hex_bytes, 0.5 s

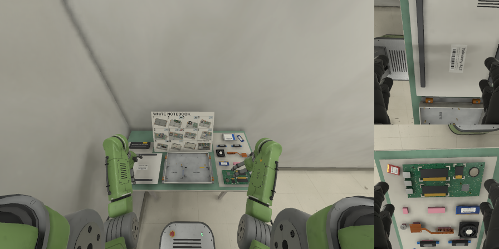R 337 703 274, 0 100 0, -100 0 0, 126, tips 18 -74 147, 18 74 147, -18 74 147, -18 -74 147. L -302 702 294, 0 100 0, 0 0 100, 126, tips 18 74 147, 18 -74 147, -18 -74 147, -18 74 147. Base. Camera 818, 0 74 67, 100 0 0

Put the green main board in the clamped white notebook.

81981081B7E47D36C823380089C80180076480280076480280089C8028027E37F48008008000008008008008008008008008008008008008007FB800800
